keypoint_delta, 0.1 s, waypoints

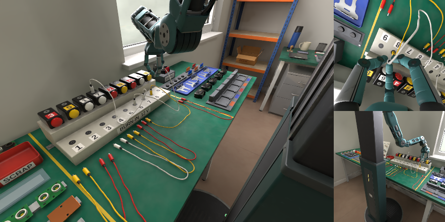R -48 281 722, 1 100 0, -59 1 -81, 11, tips 0 -13 153, 12 7 152, -12 7 151. Base. Camera 442, 1 58 82, 100 -2 0

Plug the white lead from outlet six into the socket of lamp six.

R469489514491500494509500508t500504498i495497497m503499499 B500500500
